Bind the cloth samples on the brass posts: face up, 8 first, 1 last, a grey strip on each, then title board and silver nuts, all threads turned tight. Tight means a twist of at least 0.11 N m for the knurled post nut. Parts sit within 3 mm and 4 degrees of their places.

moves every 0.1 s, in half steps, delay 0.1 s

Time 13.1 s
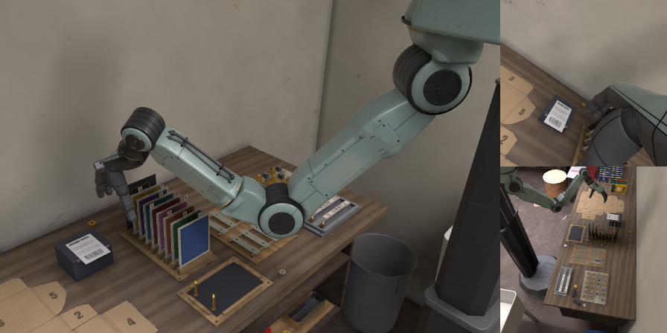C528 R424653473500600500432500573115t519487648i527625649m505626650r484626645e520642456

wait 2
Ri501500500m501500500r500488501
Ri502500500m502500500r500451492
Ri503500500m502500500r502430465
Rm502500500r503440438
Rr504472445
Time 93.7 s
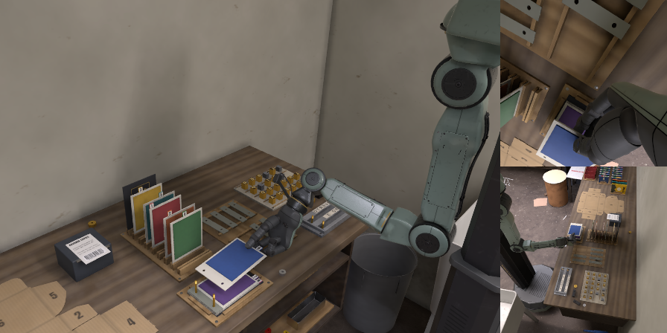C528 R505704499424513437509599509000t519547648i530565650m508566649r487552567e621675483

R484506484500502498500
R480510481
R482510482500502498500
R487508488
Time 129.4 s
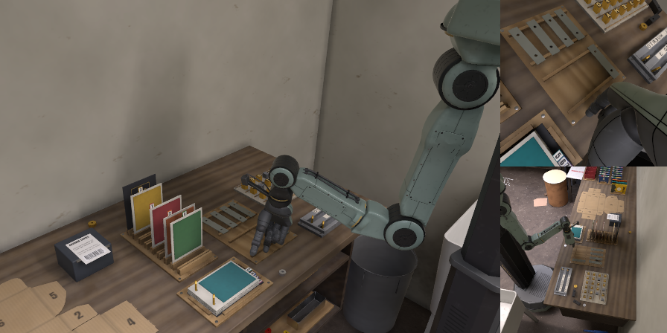C528 R513710506471583453530555578067t520499649i520617650m508553590r487549580e604674489

R503500543492452499500t500509498i500490500
R503500543492450499500t500510492i500490498
R503500543494448501500t501512484i500490492
R503500543494448503500t502510482i501490487
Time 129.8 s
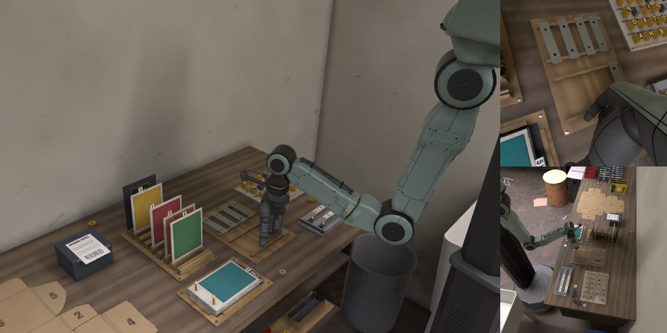C528 R515710514488580441506559580050t520510648i520606650m508553590r487549580e599673494

R505502541491448505500i502491484
R505500539491448507500t501506495i502491489
R503500539493446509500t500506499i501491494
R504500537495446511500t500504500i500496498
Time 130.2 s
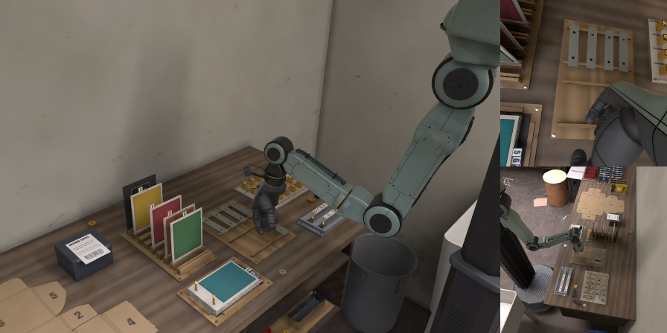C528 R517710524513576436469564570029t522523629i522590632m508553590r487549580e594671499

R504500537495448511500t500501500i500497500
R504502535494448513500i500496500
R504502533496448516500t500501500
R506504531496448518500t500504500
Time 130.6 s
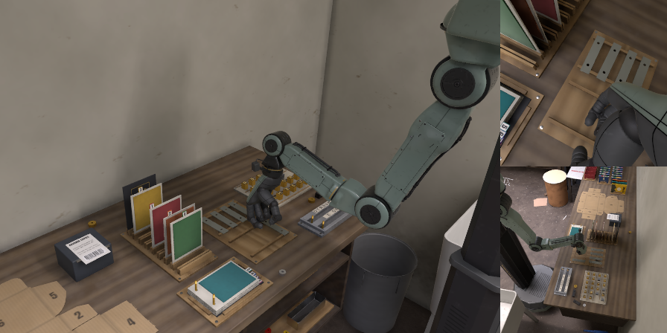C528 R518710532532575442439563548023t522527629i522584631m508553590r487549580e590669506

R506504531496448520500t500503499i500497499m500500499
R507504529498450520500t501508498i502492497m500500496r500500497
R505502527499450522500t500501500i500501500m501500500r500500501
R507502525499450524500t500500501i500503501m500500501r500500501
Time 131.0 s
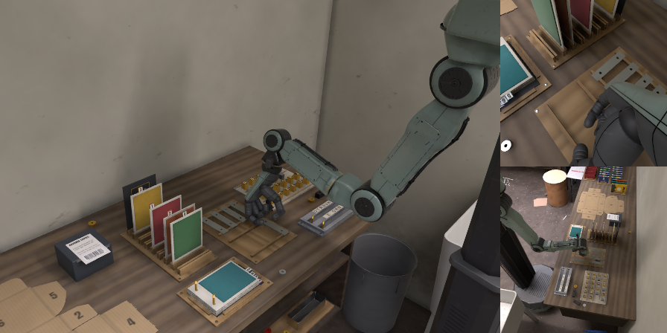C528 R520711539541579454417553517016t522531628i523579630m508553588r487549579e588668511

R507502525501452526500
R507502523501452526500
R508502521503452527500
R508502519505454529500
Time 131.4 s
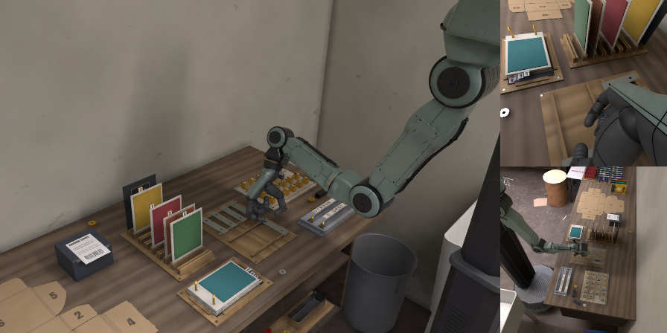C528 R522712545540587470408536484017t522531629i523582631m508552589r487549580e588667514

R508504517504456531500
R510504517506456531500
R510502515508456533500
R509502511508458533500
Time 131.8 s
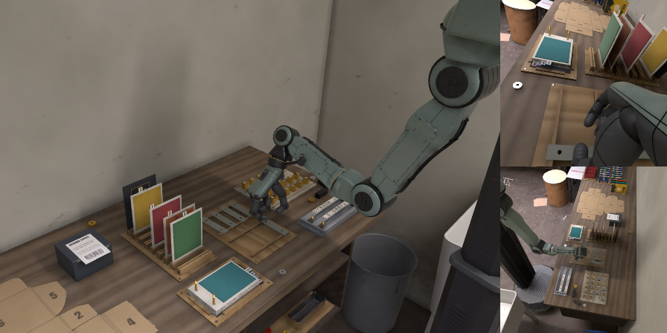C528 R523713549528595484412519457017t522531629i523582631m508552589r487549580e590667515

R509504509510460531500
R507512507509470525500
R504520502504482517500
R502524502503490508500
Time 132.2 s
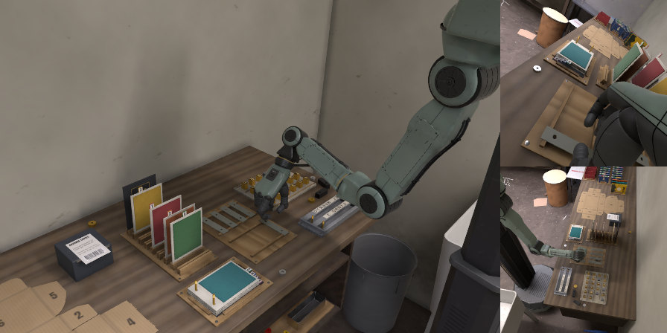C528 R524714553505600498428502431017t522531629i523582631m508552589r487549580e594668514

R502526500503492506500
R502520500
hold
hold
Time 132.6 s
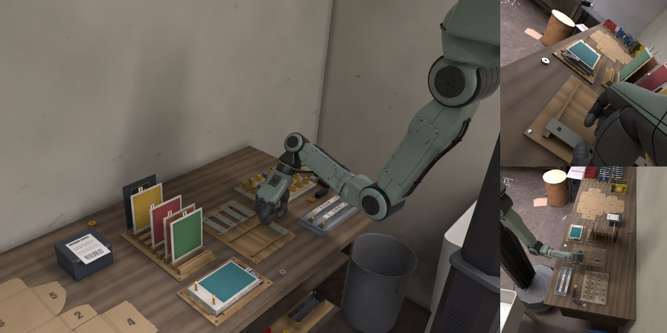C528 R524719553500600500432500427017t522531629i523582631m508552589r487549580e595669513

R500500500
R498506500
R498512498
R500518498
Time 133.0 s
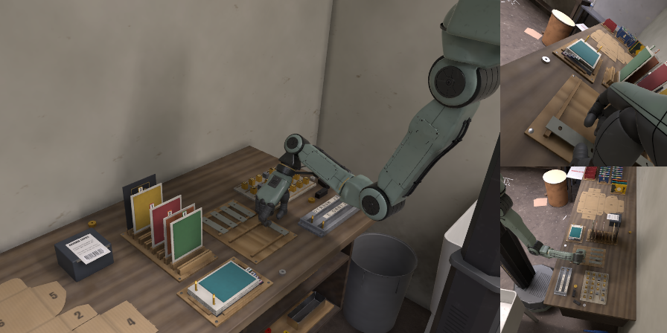C528 R524720553500600500432500427017t522531629i523582631m508552589r487549580e595669513

R500524500500498500500
R500522500
R500514500
hold
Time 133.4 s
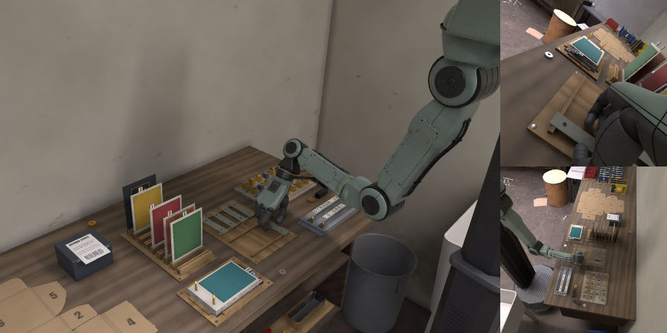C528 R524724553500600500433500426017t522531629i523582631m508552589r487549580e595669513

R500502500
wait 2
Rt500502500i500498500
Rt500505500i500495500
Ri500495500
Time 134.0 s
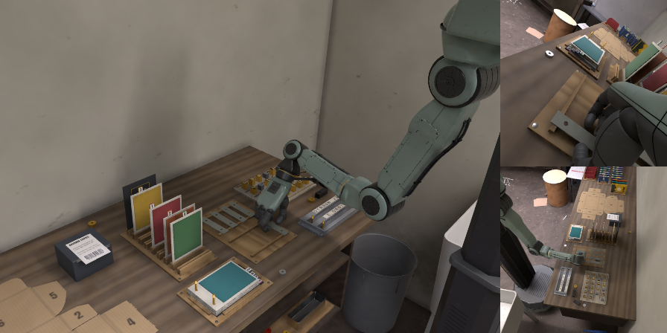C528 R524725553500600500433500426017t522531629i523582631m508552589r487549580e595669513

Ri500495500
Ri501495500
Rt500501500i501495500
Rt500502500i501495500
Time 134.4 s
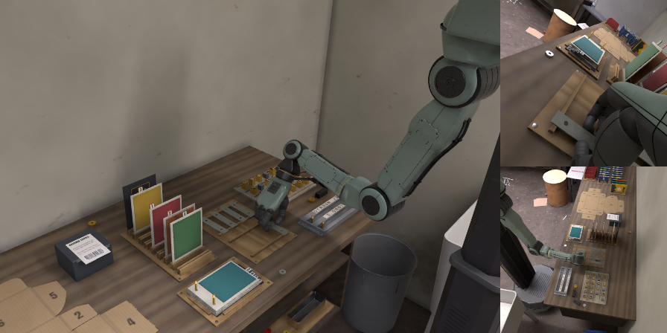C528 R524725553500600500433500426009t522536629i524576631m508552589r487549580e595669513

Rt500500499i500499499r500500499
Rt500502498i500498498m500500497r500500497
Rm500500496r500500496
R500500500t501504499i501496499
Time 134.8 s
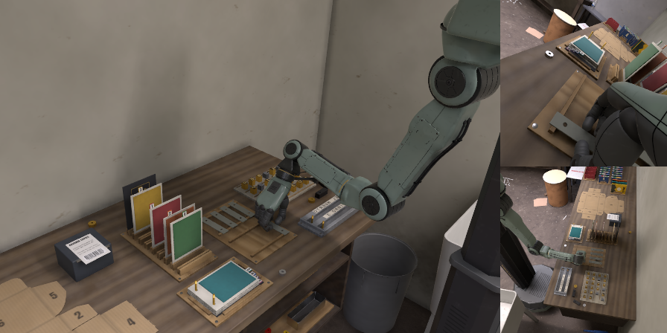C528 R524725553500600500433500426008t522536629i524573630m508553589r487549579e595669513

R500496500m500500496r500500497
R500490498m500500496r500500497
R499484494r500500497
R498480484t500505498i500496498m500500497r500501497
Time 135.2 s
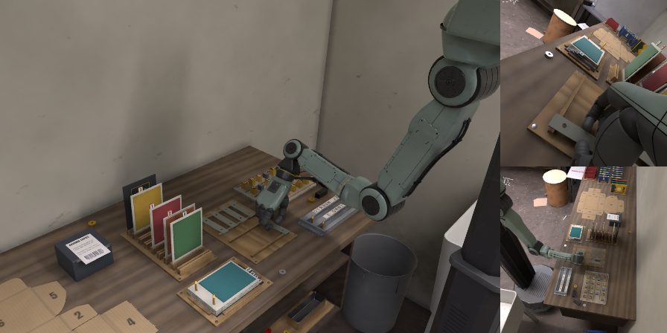C528 R524724553500600500433500426007t522536629i525573631m508553583r487549574e595669513

R493478459t500506498i500495498m500500497r500501497
R490478432
R487480412t501506497m501500497r500501497
R484480403
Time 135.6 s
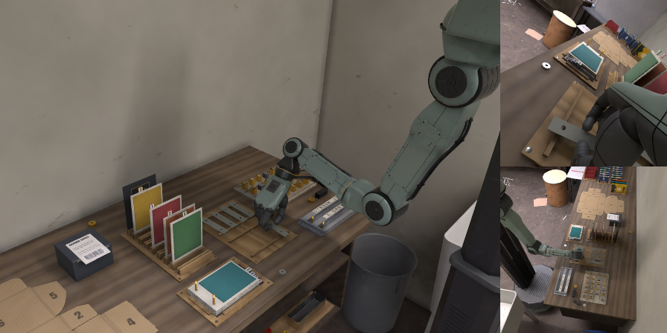C528 R522720544500600500433500426007t522536629i524572630m508553580r487550571e597671507

R482480401m500501497r500501498
R482482401498502502500
R473484404r500501499
R461488409
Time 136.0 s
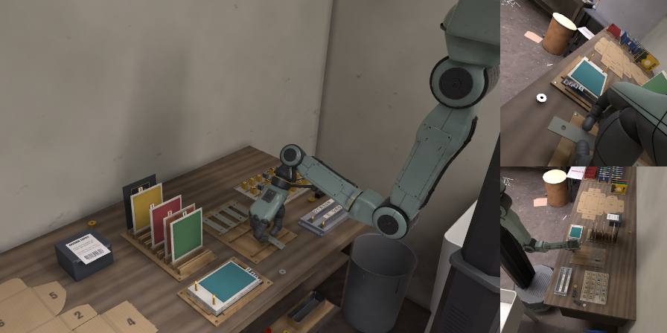C528 R518715523500600501432500427008t522536629i524573631m508553576r487551568e602673497

R446490415
R437492420
R433492421
R433492421
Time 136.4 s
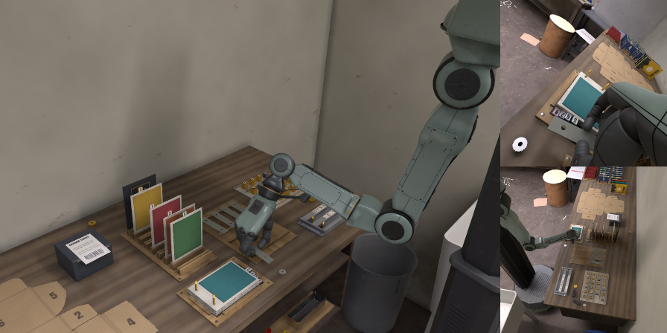C528 R507713504500600500432500427008t522536629i524573631m508554576r487551568e600673494

R433492421
R433494421
R433494421
R436492428
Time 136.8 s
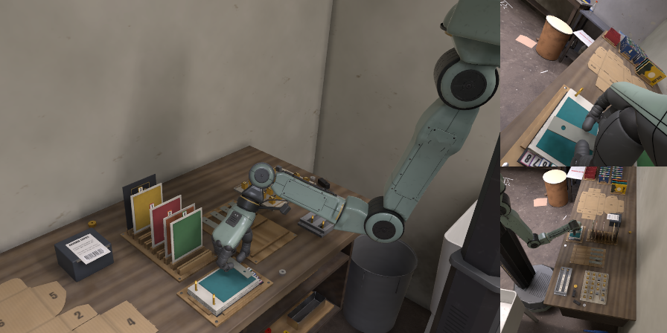C528 R492711486500600500432500427008t522536629i524573631m508554576r487551568e591671493

R450492444
R468496464
R484498484
hold
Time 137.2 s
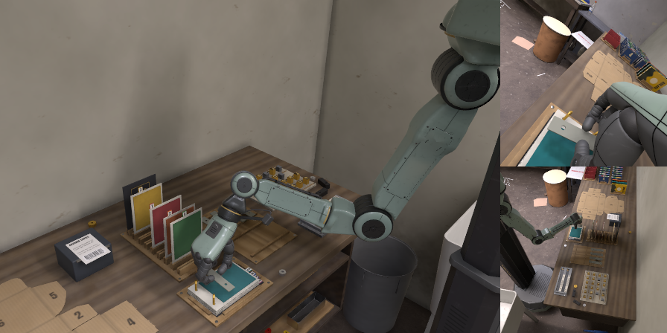C528 R482710474500600500432500427008t522536629i524573631m508554576r487551568e582669490

hold
hold
R493502495501504488500
R487502488501508476500
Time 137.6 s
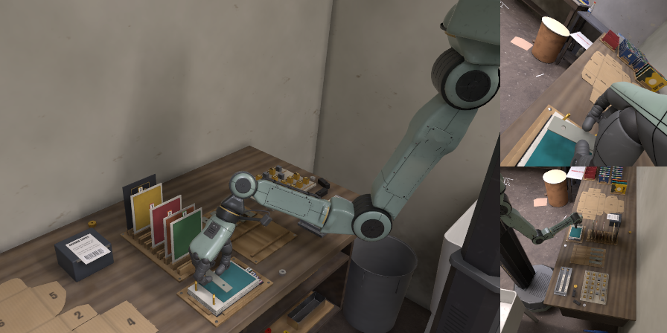C528 R481710473500600500432500427008t522536629i524573631m508554576r487551568e582669490

R484500486501512474500
R483502488501512476500
R484504484500506484500
R484504482
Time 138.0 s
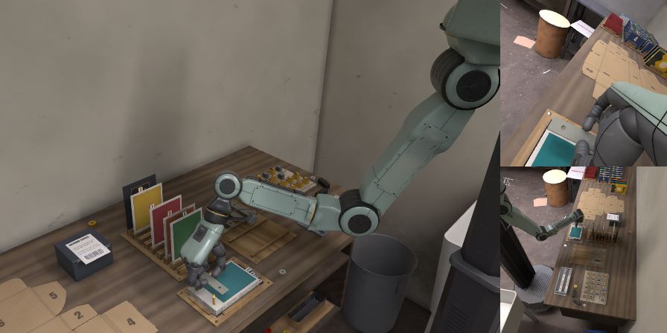C528 R478711470518598500428513432008t522536629i524573631m508554576r487551568e572664489

R490506487
R495508493
R496508498
R498508498
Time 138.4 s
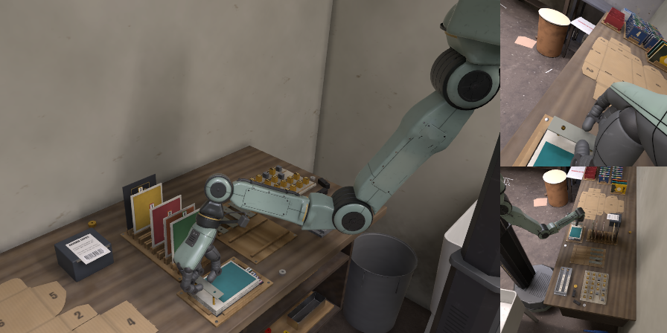C528 R476712468521598499428515433008t522536629i524573631m508554576r487551568e568663489

R498508498
R500508500
R500506500
R500508500
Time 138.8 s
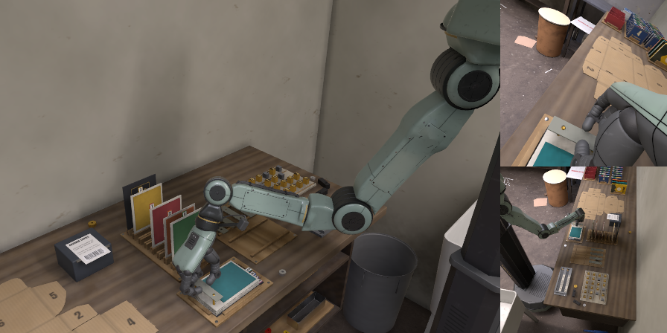C528 R476714467520598499428515432008t522536629i524573631m508554576r487551568e568662489

R500508500
R500508502
R502506500
R502504498
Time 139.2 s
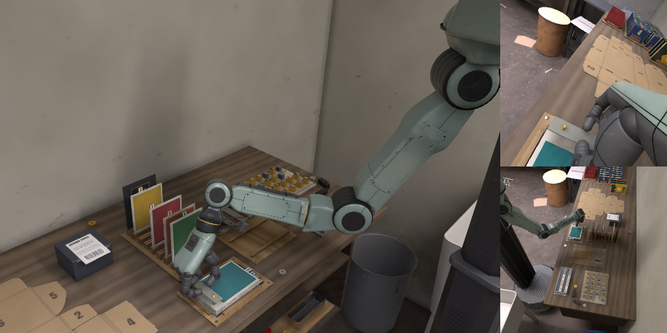C528 R476716467520598499428515433008t522536629i524573631m508554576r487551568e568663489

R502504498t503506497
R500506500
R500510502496500503500
R502514502493500509500
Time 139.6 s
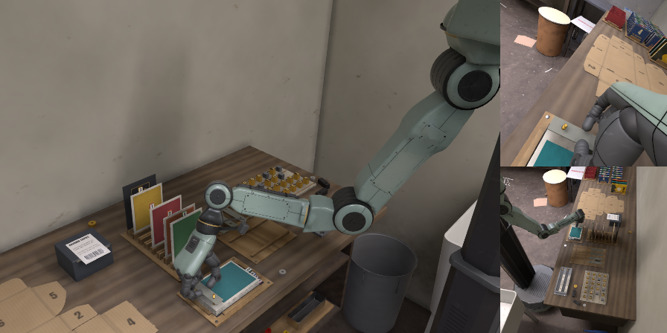C528 R476717467520598499428515433008t523536629i524573631m508554576r487551568e568663488

R502516502491500509500
R502512502491500509500
R502506502493502505500
hold
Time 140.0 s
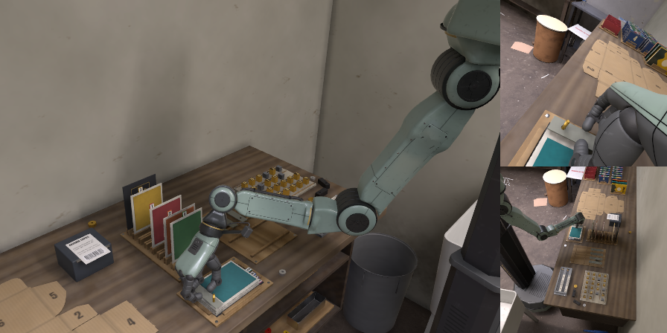C528 R476720467515599494427507432008t524536629i524573631m508554576r487551568e572664490

hold
Rt500505498i501496498
Rt500502499i500499499
Rt500499500i500501500
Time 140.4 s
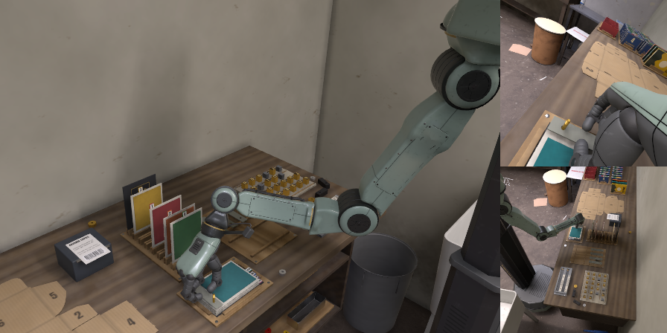C528 R476720467513599492427504432008t523536629i524573631m508554576r487551568e572665490

R500500500
Rt500498500i500501500
Rt500498500i500501500
Rt500497500i499503500
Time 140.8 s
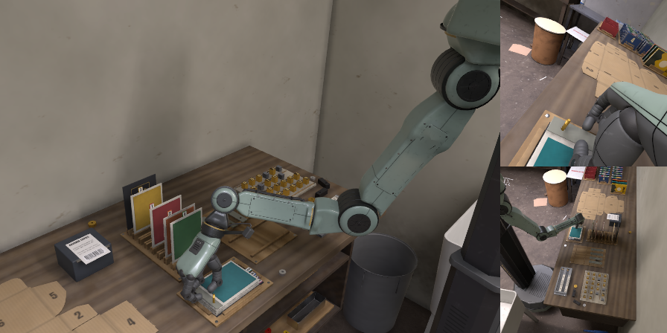C528 R476720467514599492427504432010t523535629i524574631m508554576r487551568e572665490

Rt500495500i499508500m500499505r500498505
Rt499497500i499507500m500500507r500499506
Rm500501508r500499506
R500496500m500500507r500499506
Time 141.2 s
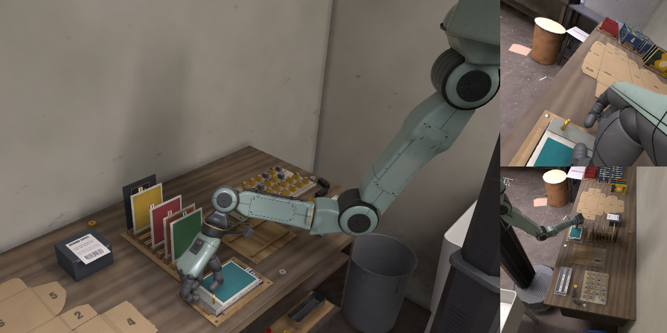C528 R476720467513599492427504432017t523531629i523581631m508553580r487550572e572665490

R500482500m500499506r500499506
R500466500m500499504r500499504
R502450500500502500500m500500503r500499502
R504440502500506500500
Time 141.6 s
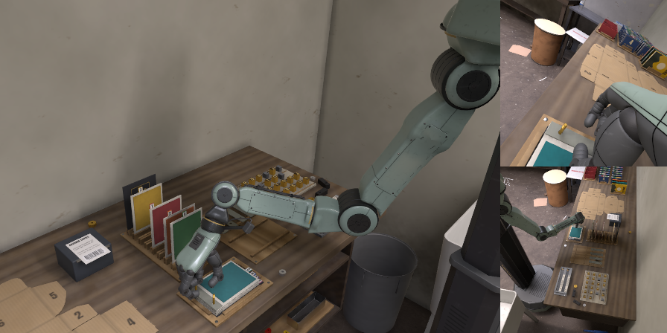C528 R476715467513599492426504432017t522531629i523582631m508552588r487549579e572665490

R509444509500516500500
R510454513500526500500
R511464511500524500500
R507474507500518498500
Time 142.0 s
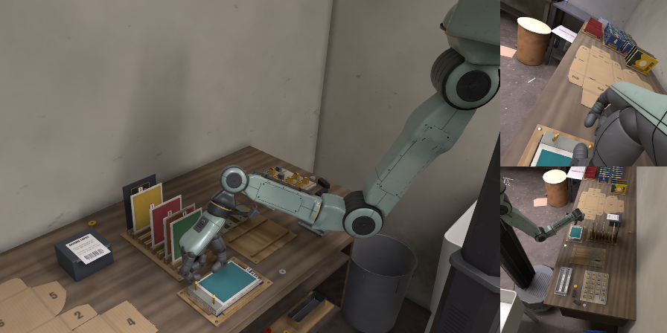C528 R477703469511599490418504443018t522531629i523582631m508553590r487548579e576666490

R503488504500510498500
hold
hold
hold
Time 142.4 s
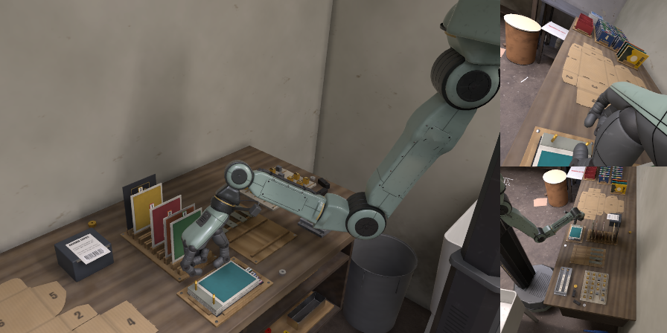C528 R478701470511599490414504449018t522531629i523582631m508553590r487548579e578667490

hold
Rt500498505i500504507m500500505
Rt500486515i501518516m499505525
Rt501472519i504533518m498531550
Rt501466514i507535510m499560552
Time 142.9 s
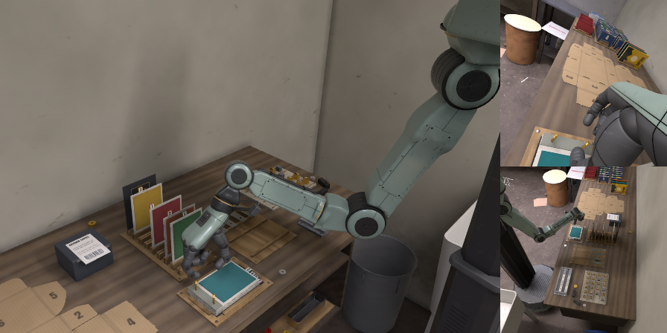C528 R478701470511599490414504449032t523523639i523594644m508554606r487548579e577667490

Rt499470504i506520503m500564532
Rt497483499i504507500m503539509
Ri502503499m502520500
Rt498498499
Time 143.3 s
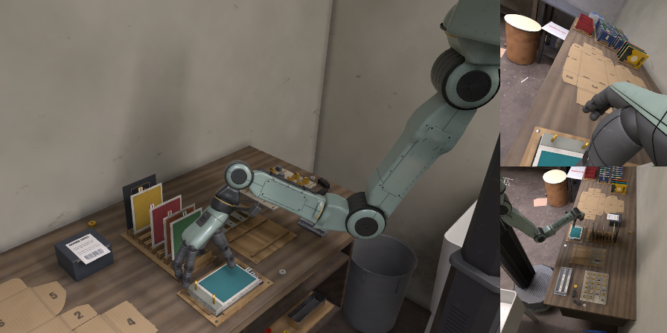C528 R478701470511599490414504449112t522489648i529622650m507618650r487548579e577667490

Rt499499500i501503499
Rt499504501i501502499m500499500
R500496502500502500500t499508501i501499499m500494500
R497492506500506500500t500512501i500494500m500491500
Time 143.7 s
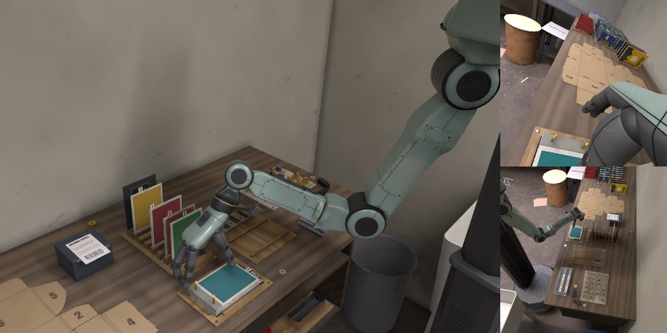C528 R478701470511599490414504449115t520488648i531622650m508625650r487548579e577667490

R495488511502512498500t500512500i500494499m500490500
R492482517504516498500t500511500i500495498m500489500
R492478519504518498500t500510500i500494499m500489500
R491476521504518498500t500511500i500492499m500489500
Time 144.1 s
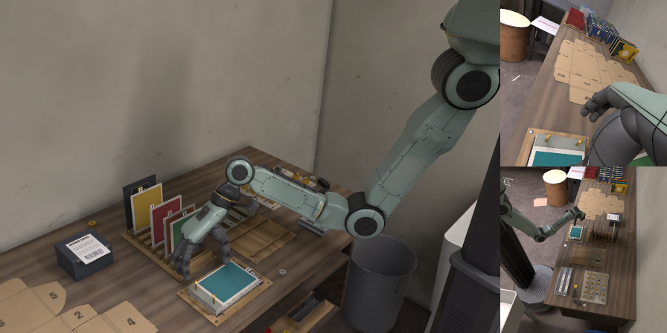C528 R477698473511599490410506457088t519504649i531612650m508611650r487548579e577667490

R489476521504518498500t500511500i500490500m500489500
R490476519504520498500t500511500i500490500m500489500
R490476519504520498500t500510500i500490500m500489500
R491476521504520500500t500509500i500489500m500489500
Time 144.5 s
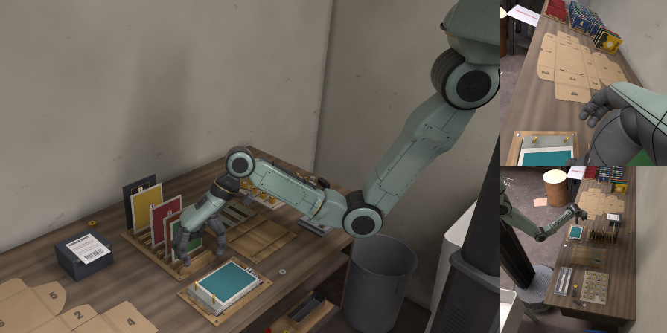C528 R475692477511599491405508471062t519517649i530600650m508597650r487548579e575666490

R491476521504520500500t500508500i500489500m500489500
R492476519504518500500t500508500i500489500m500489500
R490476519504518500500t500509500i500489500m500489500
R489478521504520502500t500509500i500489500m500489500
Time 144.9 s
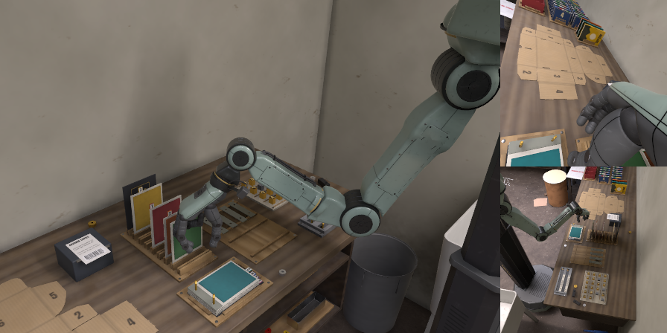C528 R473688482510599492402508484041t519526649i530588650m508585650r487548579e574665490

R491478521504520502500t500510500i500489500m500489500
R492476519504520502500t500510500i500489500m500495500
R492476519503520504500t500506500i500495500m500495500
R492476519503518504500t500504500i500495500m500497500
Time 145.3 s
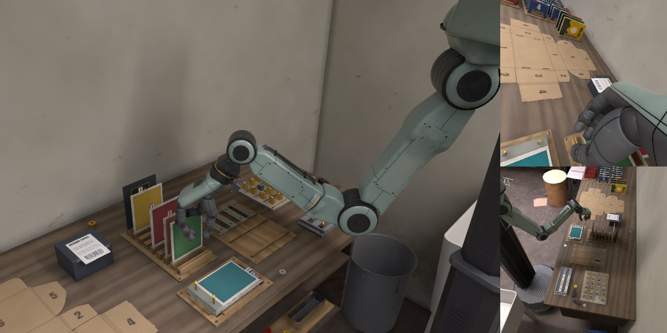C528 R470682487506600493400507502014t519539649i531573650m508573650r487548579e572665490

R491476521502518504500t500501499i500498499m500498499
R491476521502520504500t501511497i499494498m500495498r500501498
R491478521502520504500t500502500i500499500m500499500r500500501
R492478519503520504500t500506499i500498500m500497500r500500499
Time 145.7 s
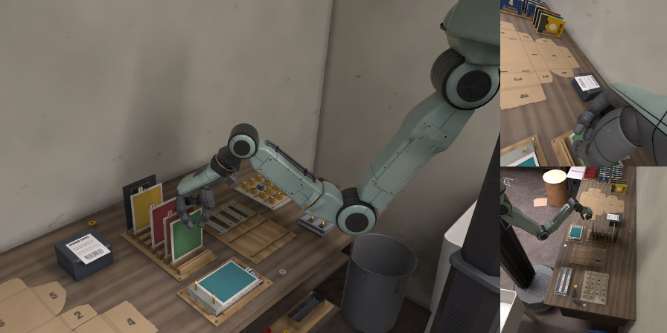C528 R468677491502600494401503517003t520546647i530568649m508568649r487549578e571664490

R491482523503522506500t501512496i499494499m500494498r500500497
R489486525503524508500t500497501i500501501m500502501r500500501
R489492527501526508500
R488496529501526510500i501504501
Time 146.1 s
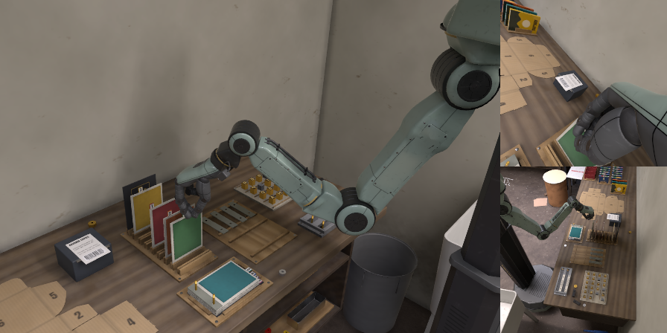C528 R466673497496600496406498534000t520549647i530567650m508567649r487548578e570664489

R488498529503528512500m500501500
R488498529503528512500
R489498527502526514500
R489498527502526514500
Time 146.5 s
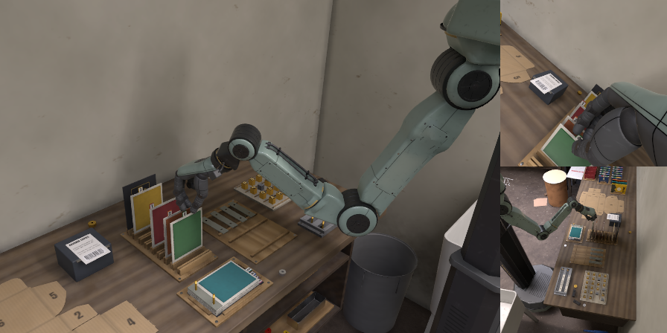C528 R463672503487599498415489552007t520543649i531570650m508569650r487548580e571664489

R491502525501524512500
R491508521501520512500
R494514513501512508500
R500514504
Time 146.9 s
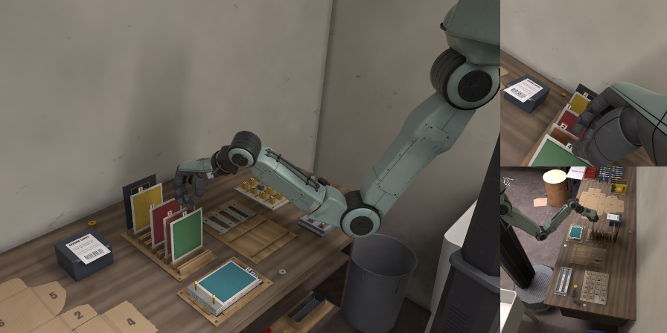C528 R460673508477597502427482565007t520543649i531570650m508569650r487548580e573665488

R500510502500502502500
R500504500
hold
hold
